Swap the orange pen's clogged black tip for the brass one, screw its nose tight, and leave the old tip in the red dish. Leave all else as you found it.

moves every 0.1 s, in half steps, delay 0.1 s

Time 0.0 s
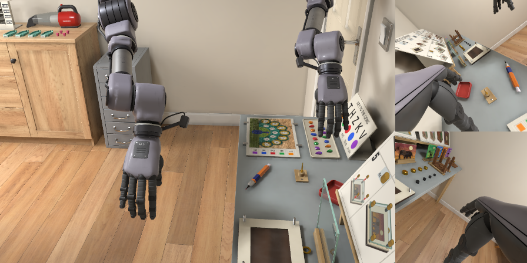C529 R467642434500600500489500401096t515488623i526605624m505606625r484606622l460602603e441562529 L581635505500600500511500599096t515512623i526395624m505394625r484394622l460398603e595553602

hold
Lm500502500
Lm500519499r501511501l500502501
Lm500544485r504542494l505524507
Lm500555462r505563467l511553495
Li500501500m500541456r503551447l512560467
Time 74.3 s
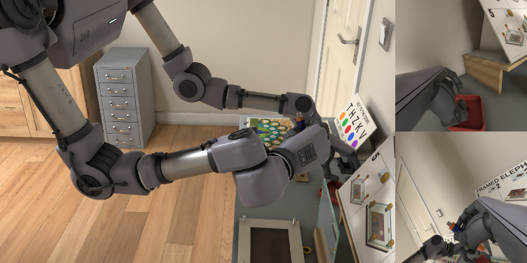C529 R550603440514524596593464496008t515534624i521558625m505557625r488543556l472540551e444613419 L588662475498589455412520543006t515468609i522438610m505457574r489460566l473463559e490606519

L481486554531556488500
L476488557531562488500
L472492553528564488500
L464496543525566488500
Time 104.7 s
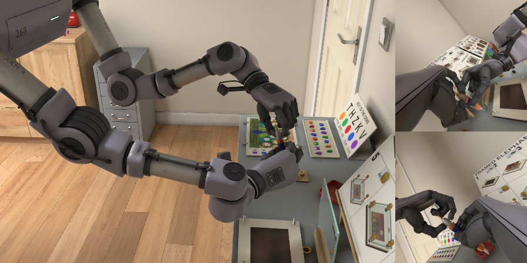C529 R544627458528519594590461482008t515534624i521558625m505557625r488543556l472540551e437596425 L543621462526591468455541579004t515467608i522440610m505457574r489460566l473462559e445606511

Lt500501500i500500499
Lt501499499i500502498m500500499r500500499
Lt501496497i500504497m500500497r500500497l500500498
Lt501493497i500506497
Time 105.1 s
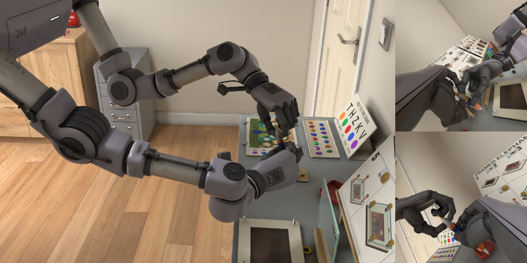C529 R544627458528519594590461482008t515534624i521558625m505557625r488543556l472540551e437596425 L543621462526591468455541579003t516467608i522442609m505456573r489460565l473462559e445606511

Lt501494498m500500497r500500497l500500497
Li500504499m500500497r500500497
Lt501497500i500502500m500500497l500500498
L503498500t500498500m500500497r500500497l500500498
Lm500500497r500499498
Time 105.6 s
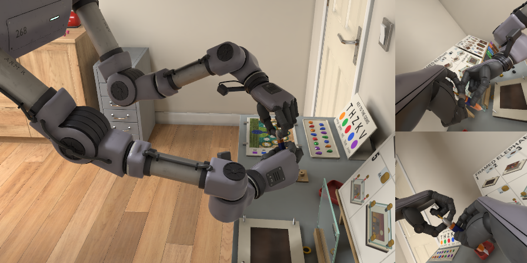C529 R544627458528519594590461482008t515534624i521558625m505557625r488543556l472540551e437596425 L543621462526591468455541579002t515466608i522442609m505456569r489460561l473462555e445606511

Ll500499499
Ll500499499
hold
L499500499507524490500t501497498
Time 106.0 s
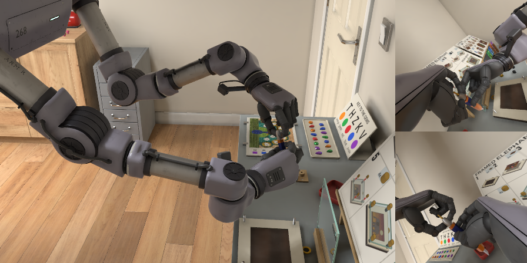C529 R544627458528519594590461482008t515534624i521558625m505557625r488543556l472540551e437596425 L544621462526591468455541579003t515467609i522442609m505456566r488459559l473461554e446606511

L500500497519566477500
L501500499526594467500t501496498i500503498r500499499
L501498499529604464500m500499499l500499499
L497498497530606463500t500495499i500504498m500499498r500499498l500499498
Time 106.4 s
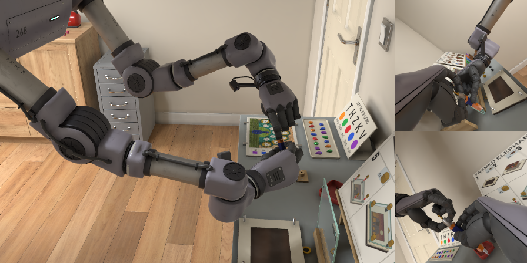C529 R544627458528519594590461482008t515534624i521558625m505557625r488543556l472540551e437596425 L543621461527591468518528594002t516467608i522442609m505456566r488458559l473461553e461598515

L497498497529606464500t500495498m500499498r500499498
L497498497530606465500t500494498i499505498m500500498
L496500499532606464500i500505497r500500499l500499499
L496500499532606464500t501494498i500506497m500500499r500500499
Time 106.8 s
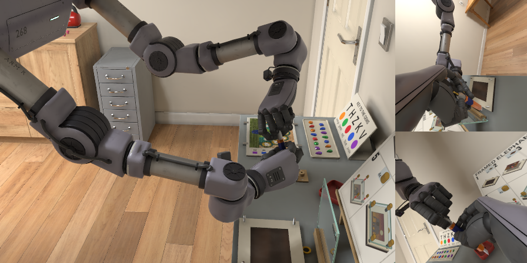C529 R544627458528519594590460482008t515534624i521558625m505557625r488543556l472540551e437596425 L543621461527590467588490546002t515466608i522442609m505455564r488457556l472460551e476580506

L494500500532604464500
L494498500525582471500t501497499i500503499
L496498499512538487500t499500500i500500501r500500501l500501500
L500500500497486506500t500501500i500499500
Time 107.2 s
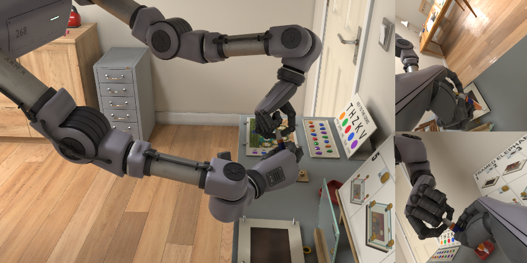C529 R544627458528519594590460482008t515534624i521558625m505557625r488543556l472540551e437596425 L542621461526590467596472499003t515467608i522442609m505455563r488457556l472460551e478568497

L503500500484436523500
L503500500475408535500t500501499i500499499
L501500501470398537500t500501500i500498500
R500500500 L503500503468398536500t500502500i500498500
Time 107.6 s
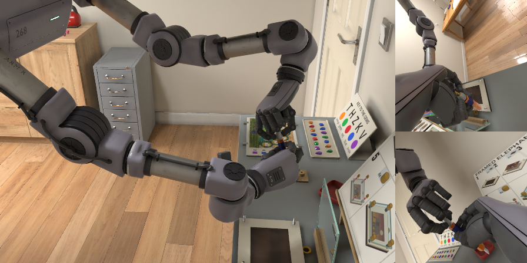C529 R544627458527519594590460482008t515534624i521558625m505557625r488543556l472540551e437596425 L543621461527591468581497558005t515468608i522440609m505455563r488457557l472460551e475580507

L503502503468396536500
L501502501468394539500
L501500501468398536500i500499500m500501505r500502503l500501504
L502500504468396536500m500501507r500501505
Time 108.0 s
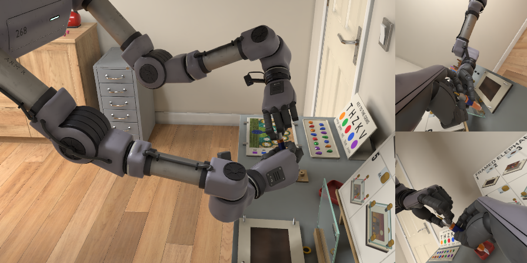C529 R544627458527519594590460482008t515534624i521558625m505557625r488543556l472540551e437595425 L544621461526591469513529595007t515470608i522439609m505456564r488458558l472461552e461599515

L500502503468396536500m500501507r500501505l500502505
Rt506536482 L499502501475420526500t501495500i500503500m500500507r500501507l500501506
L500500500488462510500i500504500
L503498500504514493500i500505500r500501503
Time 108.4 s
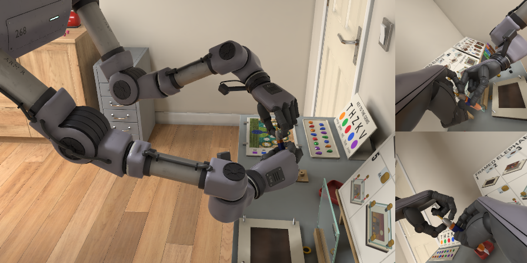C529 R544627458527519594590461482008t516534624i521558625m505557625r488543556l472540551e437595425 L543621462526591467456541580003t515467608i522440609m505457574r489460566l473462559e446606511

L501498499518564476500t500501500i500500499
L500498497527594465500t501499499i500502499m500500499r500500499l500500499
L500498497529602464500t501495498i500504498m500500497r500500497l500500497
L497498497529604464500t501494498i500505498
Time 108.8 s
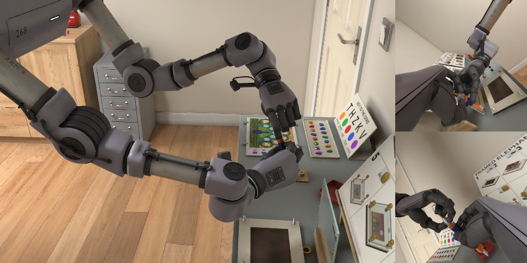C529 R544627458528519594590461482008t516534624i521559625m505557625r488543556l472540551e437596425 L543621461527591468528525593002t516467608i522442609m505456572r489460564l473462558e461598515

L497498497529604464500m500500497r500500497l500500497
L497500497530606463500t500494498i499506498m500500497r500500497l500500498
L496500499530604463500m500500497l500500498
Rt503536482i499484493m500481489 L496500499532608464500t500493497m500500497r500500497l500500498
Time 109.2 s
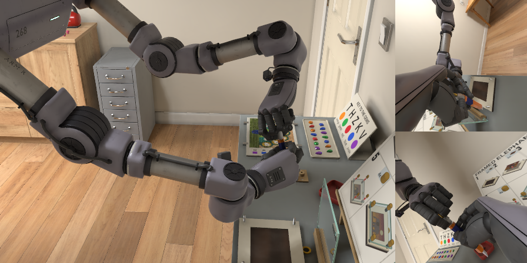C529 R544627458528519594590460482008t516534624i521558625m505557625r488543556l472540551e437596425 L543622461527590467589490545002t516466608i522443609m505456569r489460561l473462555e475580506

L496500499533604465500m500500497l500500498
L496498499525580471500t501497499i500503499m500500499r500500499l500500499
L496498499512538487500t501500500i500500499m500500502r500500502l500500501
L497500500499488504500t500501500i500500499r500500502
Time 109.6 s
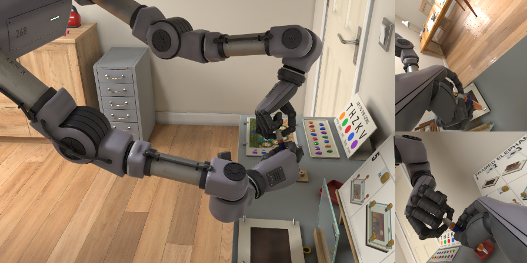C529 R544627458527519594590460482008t515534624i521558625m505557625r488543556l472540551e437596425 L542622461526591467596472499002t516467608i522442610m505456567r489460560l473462554e478568497

L501498499484436523500t500501500i500499500
L503500500474408533500t500501500i500499500
L504500501470396537500t500501500i500498500
L503500500470396537500t500502500i500497500
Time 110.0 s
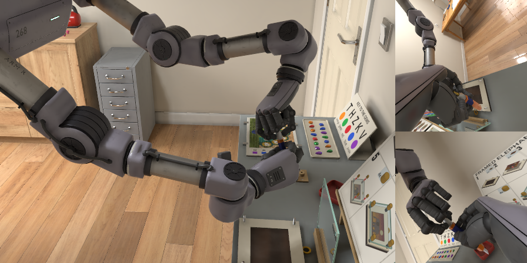C529 R544627458527519594590460482008t515534624i521558625m505557625r488543556l472540551e437595425 L543621461527591468581497559005t516468609i522441609m505456569r489460561l473462555e475581507

L501500501468398536500
L503502503467396538500i500498500m500500501r500500501l500500501
L502502504467396538500m500500502r500500502l500500502
L502502504468396536500m500500503r500500503l500500503
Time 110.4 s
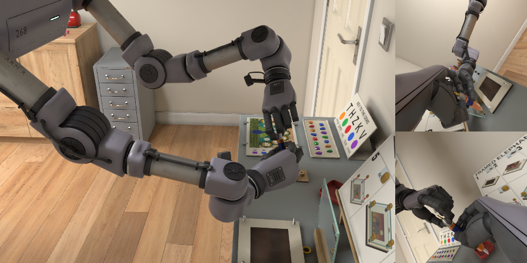C529 R544627458527519594590461482008t515534624i521558625m505557625r488543556l472540551e437595425 L543621461526591468513529595008t516470609i522438609m505456570r489460562l473462556e461599515

L501502501470396535500t500499500m500500503r500500503l500500503
L500500500475420526500t500495500i500503500m500500503r500500503
L499500501486460512500t500494500i500505500
L501500501504514493500l500500501
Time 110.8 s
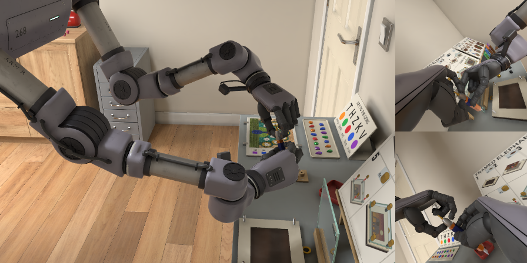C529 R544627458527519594590461482008t515534624i521558625m505557625r488543556l472540551e437595425 L543621462526591466456542579004t516467609i522440609m505456574r489460566l473462559e446606512

L501500499521564475500t500501499i500500499
L501498496527592465500t500499498i500502498m500500499r500500499l500500499
L500498497529602464500t501496497i500504497m500500497r500500497l500500497
L499498499530606463500t501494497i500505498
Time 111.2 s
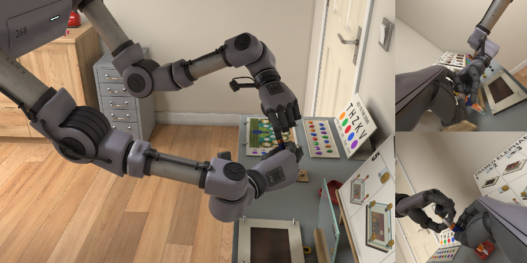C529 R544627458528519594590461482008t515534624i521558625m505557625r488543556l472540551e437596425 L543622461527591468517528594003t516467608i522442608m505456573r489460565l473462558e461598515

L499498499530608463500m500500497r500500497l500500498
L497498497530608463500t500494498i499505498m500500497r500500497l500500498
L496498499532606464500m500500497l500500498
L496500499532606464500m500500497r500500497l500500498
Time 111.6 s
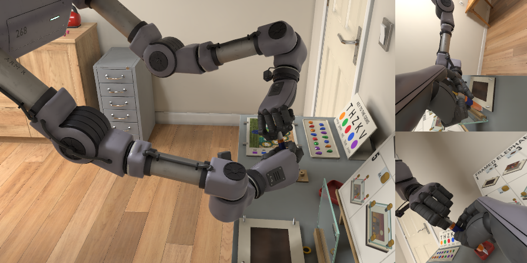C529 R544627458528519594590461482008t515534624i521558625m505557625r488543556l472540551e437596425 L543622461527590467584495555002t515466608i522442608m505456569r489460561l473462555e476580507

L496500499532606464500i500506498m500500497l500499498
L496498499525582471500t501497499i500503499m500500499r500500499l500500499
L497498500512538487500t501500500i500500499m500500502r500500502l500500501
L499498501499488504500t500501500i500499500r500500502
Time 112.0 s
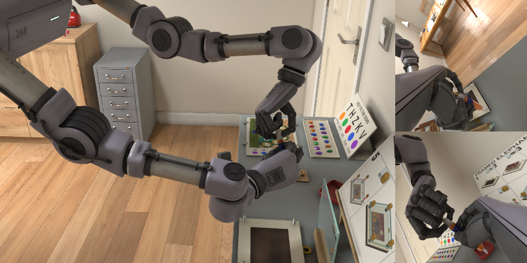C529 R544627458528519594590460482008t515534624i521558625m505557625r488543556l472540551e437596425 L542622461526591466596472500002t516467608i522442609m505456567r489460560l473462554e478568497

L501498499485436522500i500499500
L503500500474408533500t500501499i500499500
L504502501470398537500i500498500
L503500503470396537500t500501500
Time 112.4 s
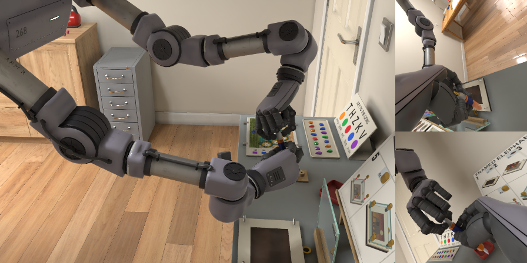C529 R544627458527519594590461482008t515534624i521558625m505557625r488543556l472540551e437596425 L543621461527591468582496557005t515468608i522440609m505456569r489460561l473462555e476580507

L501500501467394538500t500501500
L501502501468398536500i500499500m500500502r500500502l500500502
L501502501468396536500t500501500m500500503r500500503l500500503
L501500501468396536500t500501501m500500504r500500503l500500503
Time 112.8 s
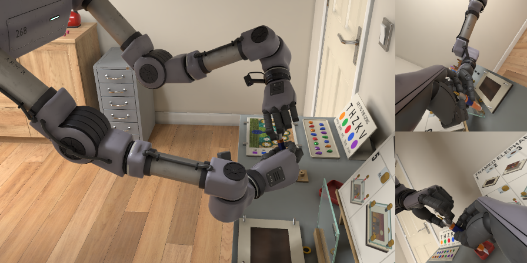C529 R544627458527519594590460482008t515534624i521558625m505557625r488543556l472540551e437595425 L544621461526591468503532595007t515469608i522439609m505456571r489460563l473462557e461599515

L500502503468396536500i500499501r500500503
Rt506536482m500480488 L500502503475420526500t500496501i500503501m500500502l500500502
L501500501488460510500t500494500i499504500
Li499505500m500500501
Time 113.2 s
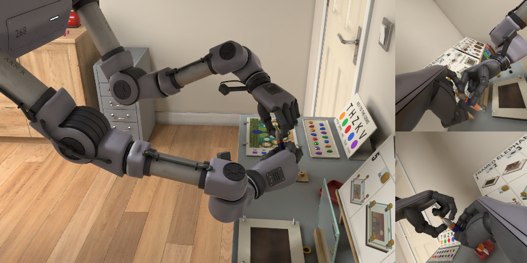C529 R544627458527519594590461482008t516534624i521558625m505557625r488543556l472540551e437595425 L543621461526591467456541580004t515467609i522440610m505456574r489460566l473462559e446606511

Lt500500499i500501499
Lt501498498i500503498m500500499r500500499l500500499
Lt501495497i499505497m500500497r500500497l500500497
L500500500t501494497
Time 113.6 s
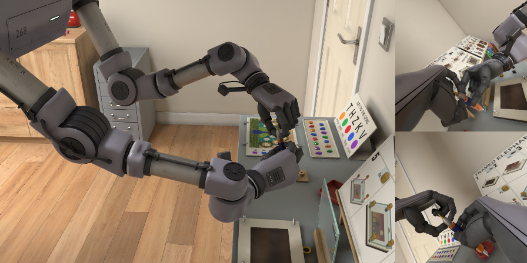C529 R544627458528519594590461482008t516534624i521558625m505557625r488543556l472540551e437596425 L544621462527591467456542580002t515467608i522442609m505456573r489460565l473462558e446606511

L499500499507524493500t501493498i500506498m500500497r500500497
L499500499519566477500t501496499i500504499m500500497r500500497l500500498
L501498499526592467500i500503498m500500497l500500498
L500498497529600464500i500504498m500500497r500500497l500500498
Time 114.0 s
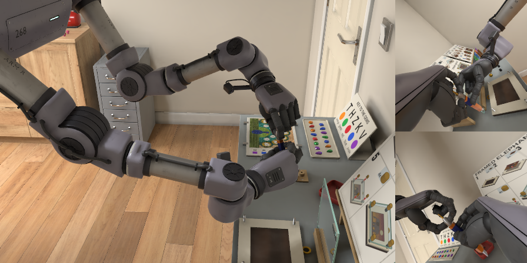C529 R544627458528519594590460482008t516534624i521558625m505557625r488543556l472540551e437596425 L544621461527591468508531595002t515466608i522442609m505456568r489460561l473462555e456602515

L497500497529604464500t501495498m500500497r500499497l500500498
Rt504536482 L497500497530606465500t501494498i500505498m500500497l500499498
L497498500532606464500m500500497r500499498l500499498
L496498499532604464500m500500497r500499498l500499498
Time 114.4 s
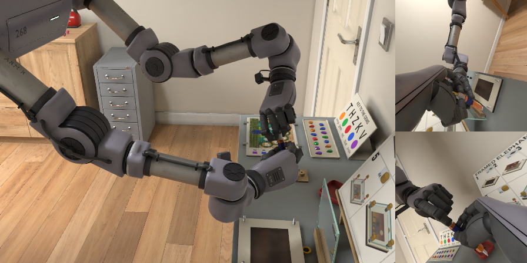C529 R544627458528519594590460482008t515534624i521558625m505557625r488543556l472540551e437596425 L543621461527591467572503569002t515466608i522442609m505456565r488459558l473461553e473585509

L494502500532604464500t501494497i499506497m500499498l500499498
L494502500530602465500r500499499
L496500499526580473500t501497499i500503499
L496498499514540486500t501500500i500499500m500501501r500501501l500501501
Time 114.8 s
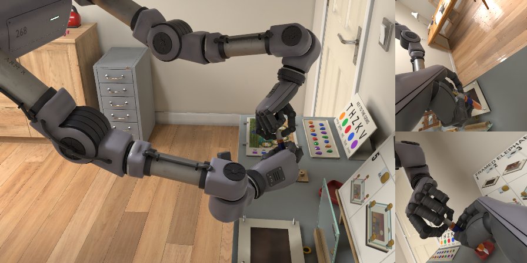C529 R544627458528519594590460482008t515534624i521558625m505557625r488543556l472540551e437596425 L542622461526591467596473503002t515466608i522442609m505455563r488457556l472460551e478568498

L499500501497486506500t500501500r500501501
L501500501484436523500i500499500
L504498501474406533500t500500499i500499500
L503500500471398536500t500501500i500498500
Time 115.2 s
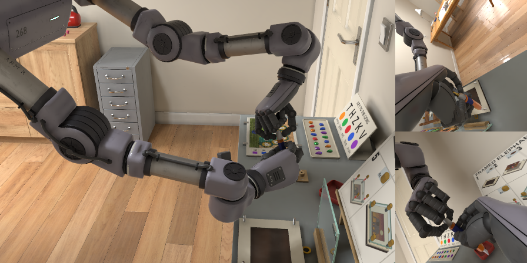C529 R544627458527519594590460482008t515534624i521558625m505557625r488543556l472540551e437596425 L543621461527591468591488540004t515468608i522441609m505456564r488458557l473461552e477576503

L501502501468396539500t500502500i500497500
L501500501467396538500i500498500
L503500503467394538500
L501500501467394538500i500499500m500500504r500501503l500500503
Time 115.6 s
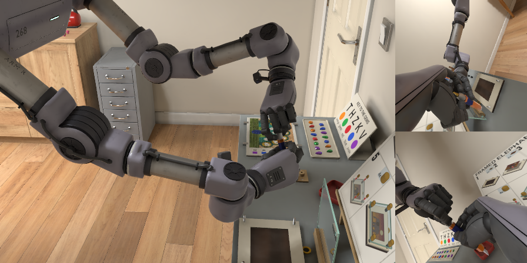C529 R544627458527519594590460482008t515534624i521558625m505557625r488543556l472540551e437595425 L543621461526591468533522592007t515470608i522438609m505456564r488458557l473461552e465595514

L501502501468396536500t501500500m500500506r500501505l500501505
L500502503468394536500m500500506r500501506
L500500503474418527500t501495500i500504500m500500507r500501506l500501505
L501498501488462513500i500505500
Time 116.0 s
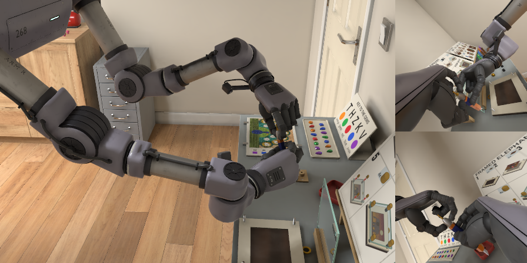C529 R544627458527519594590461482008t515534624i521558625m505557625r488543556l472540551e437595425 L543622462526591467460541582006t516469608i522438610m505457571r489460563l473462558e447606512

L503498500504512493500t500495500i500505500l500500502
L501498499518562476500t500501499i500500499
L500500497526592467500t500498498i500502498m500500499r500499499l500500499
L500498497530604463500t501495497i500505497m500500497r500500497l500500497
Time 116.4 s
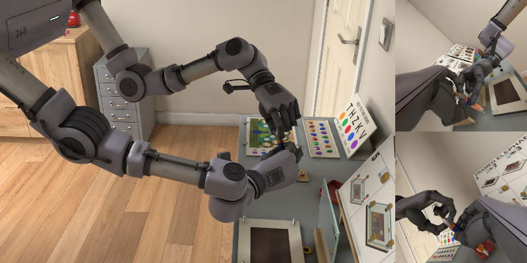C529 R544627458528519594590461482008t515534624i521558625m505557625r488543556l472540551e437596425 L544622461527591468508531595003t516467608i522442609m505457574r489460565l473463559e456602515

L499496499529604464500
L497498497529606464500t500494498i499505498m500500497r500500497l500500497
L499498499530604465500m500500497r500500497l500500498
L496498499532604464500m500500497l500500498
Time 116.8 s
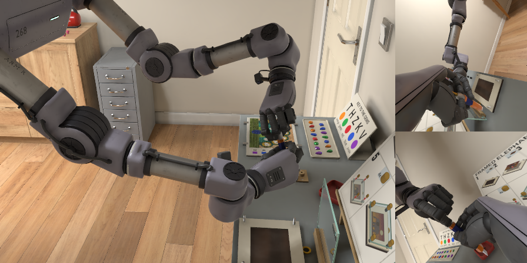C529 R544627458528519594590460482008t515534624i521558625m505557625r488543556l472540551e437596425 L543622461527591467578499562002t515466608i522442609m505456570r489460561l473463556e473585510

L496498499532604464500t501494498i500506497m500500497r500500497l500500498
L494500500532604464500m500500497l500499498
L496498499525582471500t501497499i500503499m500500499r500500499l500500499
L496498499512538487500t500500499i500499500m500500502r500500502l500500501
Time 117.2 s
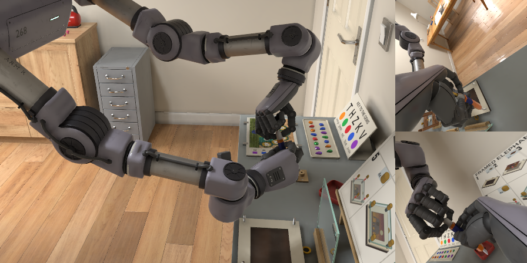C529 R544627458528519594590460482008t515534624i521558625m505557625r488543556l472540551e437596425 L542622461526590466596473504002t516466608i522442609m505456567r489460559l473462554e478569498

L497498500499486504500t500501500r500500502
L503498500484436523500
L503500500474408533500t500500499i500499500
L504500501470398537500t500501500i500498500
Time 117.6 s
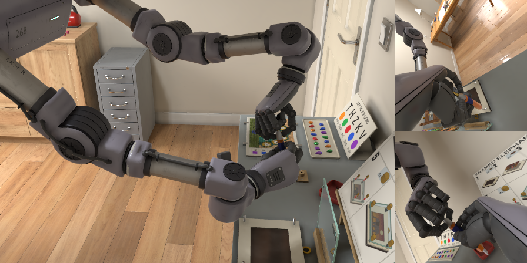C529 R544627458527519594590460482008t515534624i521558625m505557625r488543556l472540551e437596425 L543621461527591468587492549004t515468608i522441609m505456569r489460561l473462555e477576503

L501502501468396539500t500502500i500498500
L501502501468396539500
L501502501468396536500t500501500i500499500m500500501r500500501l500500501
L501500501468396536500i500499500m500500502r500500503l500500503
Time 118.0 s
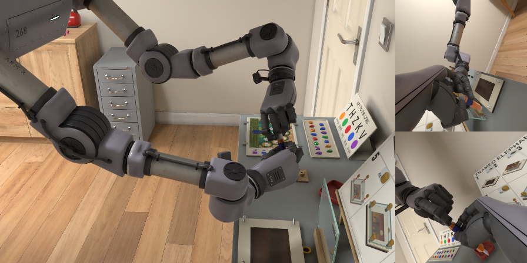C529 R544627458527519594590461482008t515534624i521558625m505557625r488543556l472540551e437595425 L543621461526591468535522591007t515470608i522439609m505456570r489460561l473462555e465595514

Rt503536482i499485494 L503502503467394538500m500500503r500500504l500500503
L502502504468394536500m500500503l500500503
L500500503475420526500t500496500i500503500m500500503r500500503l500500502
L500500500488462510500t500495500i500504500
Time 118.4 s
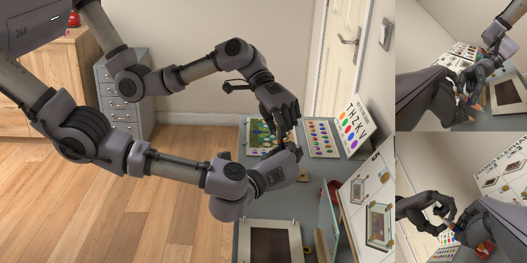C529 R544627458527519594590461482008t515534624i521558625m505557625r488543556l472540551e437595425 L543621462526591467460541582006t515469608i522439609m505457573r489460565l473462559e447606512

L503500500504514493500i500504500
L501500499519564477500t500501500i500500499
L500498497527592465500t501499499i500502499m500500499r500500499l500500499
L500498497530604463500t501496498i500504498m500500497r500500497l500500497
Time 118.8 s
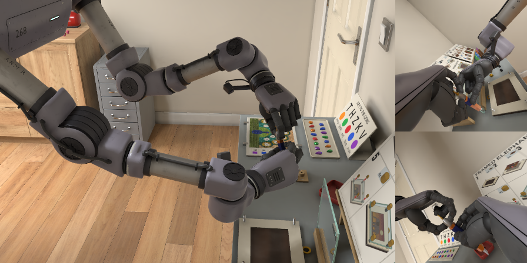C529 R544627458528519594590461482008t515534624i521558625m505557625r488543556l472540551e437596425 L543622461527591468497534594004t515468608i522441609m505457574r489460566l473462559e456602515

L500498497530606463500t501494498i500505498
L499498499529606464500t500493498i499505498m500500497r500500497
L496498499530606463500m500500497r500500497l500500498
L496498499532604464500i499506497m500500497l500500498
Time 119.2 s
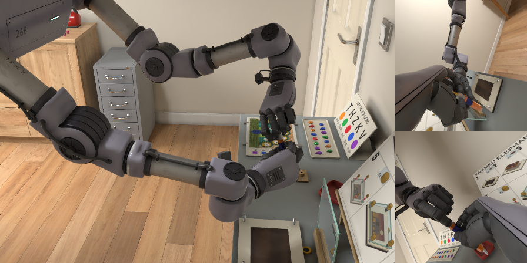C529 R544627458528519594590461482008t515534624i521558625m505557625r488543556l472540551e437596425 L543622461527590467572504570002t515466608i522442609m505456570r489460562l473462556e473585510

L496498499532606464500m500500497r500500497l500500498
L496498499532604464500m500500497r500499497l500499498
L496498499525580474500t501497499i500503499m500500499r500500499l500500499
L496498499512540487500t501500500i500499500m500500502r500500502l500500501
